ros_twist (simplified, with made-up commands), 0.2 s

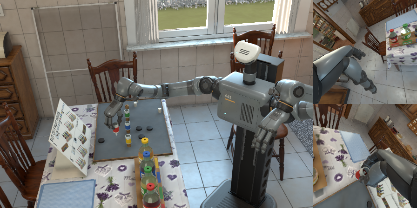R 585 -467 263, -1 0 -100, 99 -11 -1, 22, tips 16 26 123, 25 65 124, 6 64 125, -14 43 57. L 461 298 459, 1 -1 -100, -99 17 -1, 96, tips 17 13 122, 29 -106 123, 6 -107 125, -18 -107 121. Base. Camera 1532 725 1321, -62 -58 -53, -66 75 -4

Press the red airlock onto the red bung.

right_twist: {linear: {x: 0.130, y: 0.243, z: 0.045}, angular: {x: -0.02, y: -0.01, z: 0.37}}
right_gripper: {position: 0.008}
right_thumb: {thumb_x: 0.000, thumb_y: 0.000, thumb_z: 0.000}
right_index: {index_x: 0.000, index_y: 0.000, index_z: 0.000}
right_middle: {middle_x: 0.000, middle_y: 0.000, middle_z: 0.000}
right_ring: {ring_x: 0.000, ring_y: 0.000, ring_z: 0.000}
left_twist: {linear: {x: 0.000, y: 0.000, z: 0.000}, angular: {x: 0.00, y: 0.00, z: 0.00}}
left_gripper: {position: 0.096}
left_thumb: {thumb_x: 0.000, thumb_y: 0.000, thumb_z: 0.000}
left_index: {index_x: 0.000, index_y: 0.000, index_z: 0.000}
left_middle: {middle_x: 0.000, middle_y: 0.000, middle_z: 0.000}
left_ring: {ring_x: 0.000, ring_y: 0.000, ring_z: 0.000}
cmd_vel: {linear: {x: 0.000, y: 0.000}, angular: {z: 0.00}}
